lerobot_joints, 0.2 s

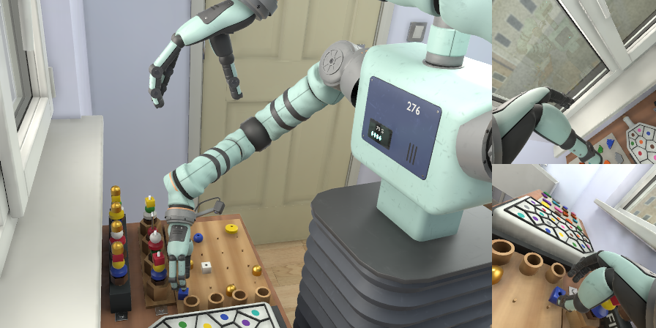R joints 26 39 -38 94 87 -58 -13, 440 -122 56, -5 19 -98, 52 84 14, 33, tips 12 17 105, 20 62 105, 5 62 105. L joints 125 57 -83 100 122 -98 100, 482 83 530, 0 0 -100, -100 0 0, 81, tips 13 10 103, 18 -89 104, 3 -90 105. Torso joints 312. Base. Camera 637 590 705, -36 -82 -45, -93 37 8
{"right_j1.pos": 26.0, "right_j2.pos": 38.9, "right_j3.pos": -37.5, "right_j4.pos": 93.7, "right_j5.pos": 86.7, "right_j6.pos": -58.0, "right_j7.pos": -12.8, "right_grip.pos": 41, "right_thumb_x.pos": 12.4, "right_thumb_y.pos": 16.7, "right_thumb_z.pos": 104.7, "right_index_x.pos": 19.7, "right_index_y.pos": 62.1, "right_index_z.pos": 105.1, "right_middle_x.pos": 5.4, "right_middle_y.pos": 62.2, "right_middle_z.pos": 105.5, "left_j1.pos": 124.6, "left_j2.pos": 57.3, "left_j3.pos": -83.1, "left_j4.pos": 99.8, "left_j5.pos": 121.6, "left_j6.pos": -98.4, "left_j7.pos": 100.4, "left_grip.pos": 100, "left_thumb_x.pos": 12.7, "left_thumb_y.pos": 10.3, "left_thumb_z.pos": 103.3, "left_index_x.pos": 17.8, "left_index_y.pos": -89.1, "left_index_z.pos": 104.2, "left_middle_x.pos": 3.4, "left_middle_y.pos": -89.6, "left_middle_z.pos": 105.2, "t1.pos": 311.8, "forward.pos": 0.0, "left.pos": 0.0, "turn_left.pos": 0.0}

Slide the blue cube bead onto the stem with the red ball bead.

{"right_j1.pos": 26.0, "right_j2.pos": 38.8, "right_j3.pos": -37.5, "right_j4.pos": 93.6, "right_j5.pos": 86.6, "right_j6.pos": -57.9, "right_j7.pos": -12.7, "right_grip.pos": 38, "right_thumb_x.pos": 12.5, "right_thumb_y.pos": 18.7, "right_thumb_z.pos": 104.7, "right_index_x.pos": 19.7, "right_index_y.pos": 60.1, "right_index_z.pos": 105.1, "right_middle_x.pos": 5.4, "right_middle_y.pos": 60.2, "right_middle_z.pos": 105.5, "left_j1.pos": 124.5, "left_j2.pos": 57.3, "left_j3.pos": -83.1, "left_j4.pos": 99.8, "left_j5.pos": 121.6, "left_j6.pos": -98.4, "left_j7.pos": 100.4, "left_grip.pos": 100, "left_thumb_x.pos": 12.7, "left_thumb_y.pos": 10.3, "left_thumb_z.pos": 103.3, "left_index_x.pos": 17.8, "left_index_y.pos": -89.1, "left_index_z.pos": 104.2, "left_middle_x.pos": 3.4, "left_middle_y.pos": -89.6, "left_middle_z.pos": 105.2, "t1.pos": 311.8, "forward.pos": -0.1, "left.pos": 0.0, "turn_left.pos": 0.0}
